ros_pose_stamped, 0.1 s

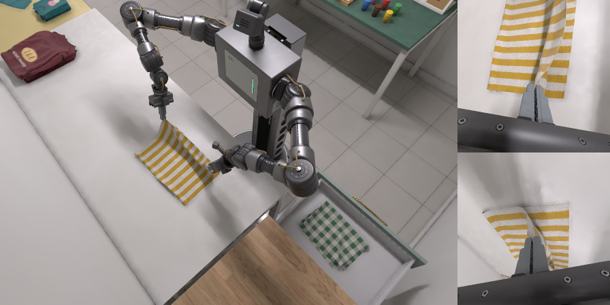R 467 -210 959, 35 34 -87, -92 -2 -38, 2. L 458 169 959, 34 -50 -80, -92 -2 -38, 2. Base. Camera 757 710 2197, -29 -39 -88, -77 64 -3
right_pose: {position: {x: 0.4668, y: -0.2105, z: 0.9587}, orientation: {x: -0.714, y: 0.653, z: -0.014, w: 0.254}}
right_gripper: {position: 0.0016}
left_pose: {position: {x: 0.4580, y: 0.1687, z: 0.9587}, orientation: {x: 0.640, y: -0.699, z: 0.315, w: 0.046}}
left_gripper: {position: 0.0017}
base: {forward: 0.0000, left: 0.0000, turn_left: 0.000}

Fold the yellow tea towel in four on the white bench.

right_pose: {position: {x: 0.4796, y: -0.2092, z: 0.9825}, orientation: {x: -0.714, y: 0.651, z: -0.002, w: 0.259}}
right_gripper: {position: 0.0007}
left_pose: {position: {x: 0.4706, y: 0.1704, z: 0.9825}, orientation: {x: 0.638, y: -0.699, z: 0.318, w: 0.051}}
left_gripper: {position: 0.0000}
